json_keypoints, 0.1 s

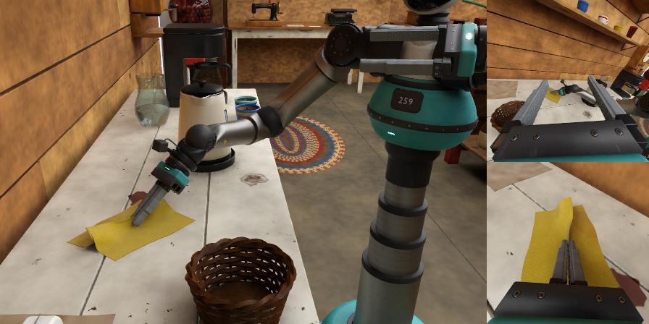R 543 -367 15, 78 -8 -63, -10 -99 0, 2. L 356 45 402, 32 -95 -7, -87 -32 37, 80. Camera 984 353 507, -68 -62 -40, -68 74 0
{"right": {"points": [449.5, -357.5, 90.5, 543.8, -356.1, 15.5, 541.4, -378.4, 15.5]}, "left": {"points": [317.9, 158.5, 410.4, 312.4, 29.0, 420.5, 399.7, 61.0, 383.7]}}

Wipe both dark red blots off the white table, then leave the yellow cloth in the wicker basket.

{"right": {"points": [419.7, -378.3, 90.7, 511.4, -386.9, 12.8, 505.5, -411.8, 12.7]}, "left": {"points": [318.0, 158.1, 410.5, 312.4, 28.6, 420.5, 399.7, 60.6, 383.7]}}
